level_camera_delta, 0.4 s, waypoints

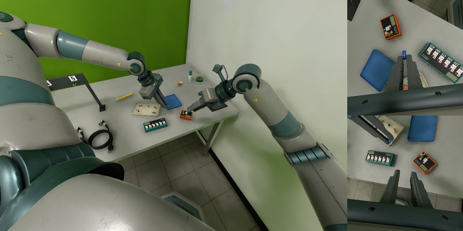R 91 398 394, -49 81 31, 84 34 42, 25. L -50 445 471, 38 92 7, -41 23 -88, 9. Camera 550, 0 75 66, 100 0 0

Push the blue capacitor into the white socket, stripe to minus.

R486507504500500500500 L584472476525541480492
